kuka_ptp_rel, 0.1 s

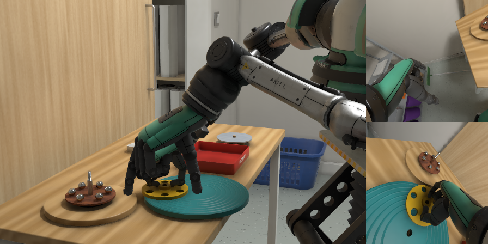R joints 55 72 -87 122 21 -54 77, 413 -240 826, 0 0 -100, 100 -2 0, 14, tips 17 26 106, 17 67 107, 6 45 63, -10 43 56, -22 42 51. L joints 43 67 -44 136 44 -82 59, 420 200 1003, 0 0 -100, -100 0 0, 64, tips 15 7 124, 15 -100 125, 6 -44 74, -10 -40 66, -21 -39 60. Torso joints 307. Base. Camera 423 933 1292, -5 -97 -25, -100 5 -1

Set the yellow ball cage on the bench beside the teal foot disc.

R: PTP_REL {A1 -0.03, A2 0.11, A3 0.00, A4 0.18, A5 -0.12, A6 -0.04, A7 0.10}
R: GRIP(16.0)
R: SET_thumb({thumb_x 0.0, thumb_y -2.0, thumb_z -0.1})
R: SET_index({index_x 0.0, index_y 1.2, index_z -0.1})
L: PTP_REL {A1 -0.05, A2 0.16, A3 0.06, A4 0.20, A5 0.02, A6 0.02, A7 0.11}
